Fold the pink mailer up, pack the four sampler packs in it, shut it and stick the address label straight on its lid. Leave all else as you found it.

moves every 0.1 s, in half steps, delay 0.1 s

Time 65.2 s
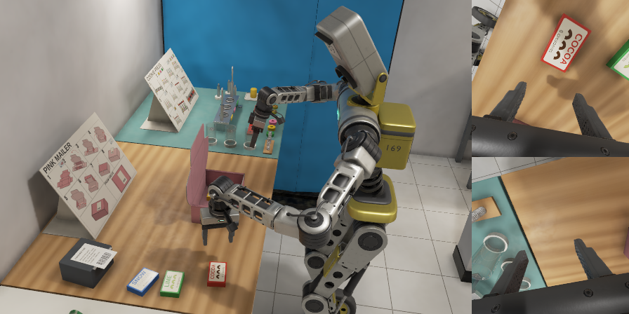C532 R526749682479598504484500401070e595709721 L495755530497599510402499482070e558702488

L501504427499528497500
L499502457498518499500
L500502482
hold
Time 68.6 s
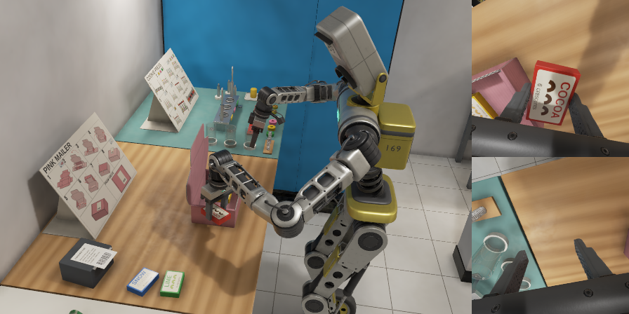C532 R526749682479598504484500401070e595709721 L492752567493600506434500424055e543710508

L494496618500436500500
L495494612502440501500
L496496588502454501500
L498498557500468500500
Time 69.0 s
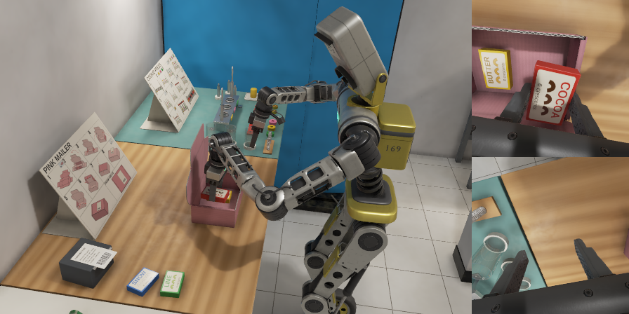C532 R526749682479598504484500401070e595709721 L490751592492600502474500403055e534714530

L499498529500484500500
hold
hold
hold
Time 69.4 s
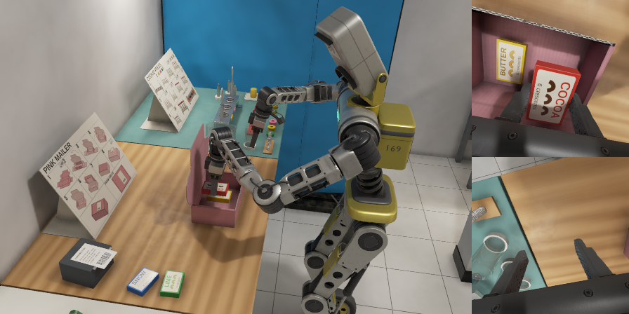C532 R526749682479598504484500401070e595709721 L490751597492600501484500401055e532714538

L500516500
L500536500
L500562500500498500500
L500578500
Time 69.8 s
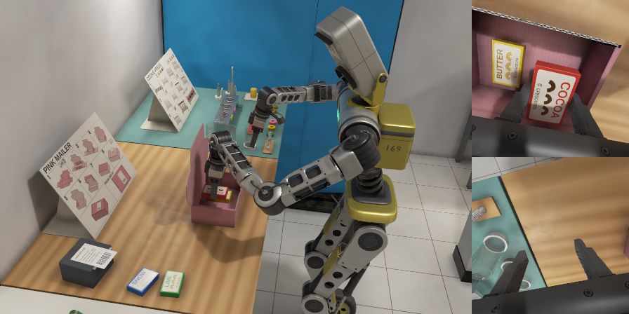C532 R526749682479598504484500401070e595709721 L490756597492600501484500401055e533715538

L501580498
L503570499
L500548500
L500526500
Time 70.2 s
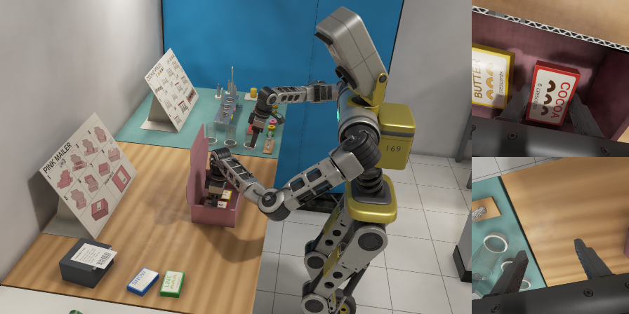C532 R526749682479598504484500401070e595709721 L490772597492600501485500401055e537721538

L500510500
L500502500
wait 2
L500500500500500500515
hold
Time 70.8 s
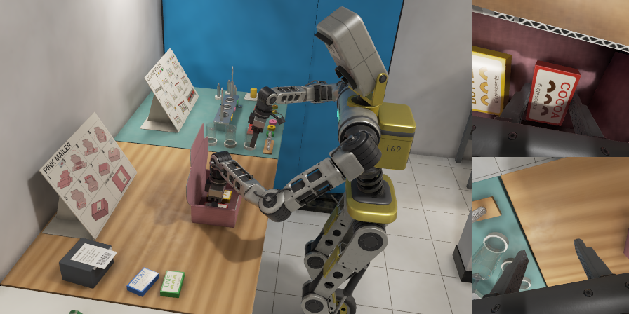C532 R526749682479598504484500401070e595709721 L490774597492600501485500401055e538722539

hold
hold
L500490500
L500470500
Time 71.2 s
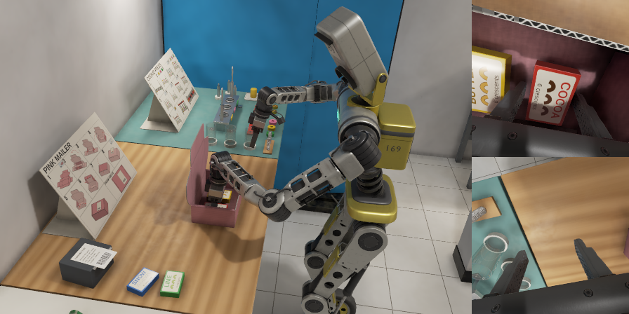C532 R526749682479598504484500401070e595709721 L490774597492600501485500401070e538722539

L499440497
L502410492
L508408471501500503500e487470464
L518432438502500505500
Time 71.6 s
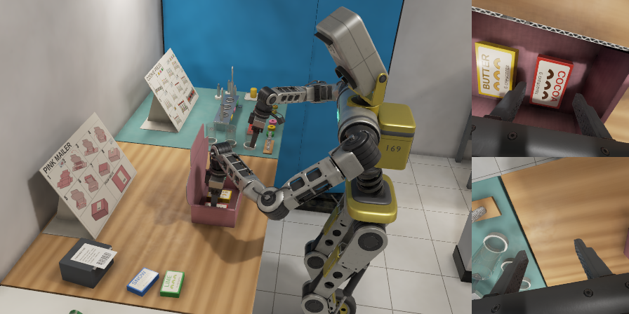C532 R526749682479598504484500401070e595709721 L490762596491600501485500401070e536719537

L529460403501500507500
L536480381501502507500
L538490371501502507500
L539494370500502509500
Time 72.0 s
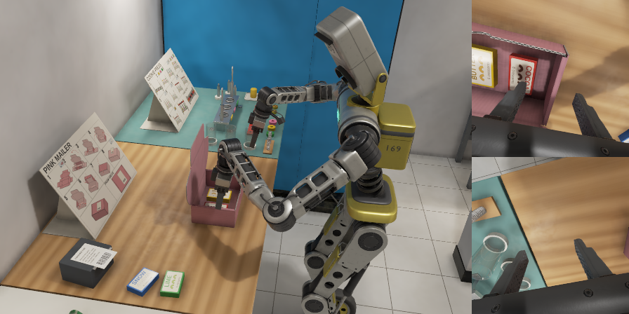C532 R526749682479598503484500401070e595709721 L496751578486599502485500401070e541716517

L535494388501500507500
L525494416502500505500
L514498451
L506500479
